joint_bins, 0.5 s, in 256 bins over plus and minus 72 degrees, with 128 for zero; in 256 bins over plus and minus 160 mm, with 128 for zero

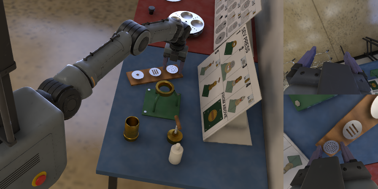R joints -16 100 -73 40 -2 60 -24, 71 -911 31, 0 0 -100, 91 42 0, 61. L joints 146 8 -113 104 -61 50 -172, 392 -7 324, 0 0 -100, 0 -100 0, 94. Torso joints 380. Base. Camera -608 272 1277, 39 -56 -73, -76 -64 9

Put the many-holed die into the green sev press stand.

128 128 128 128 128 128 128 132 128 128 128 128 128 128 128 255 128 128 128 128
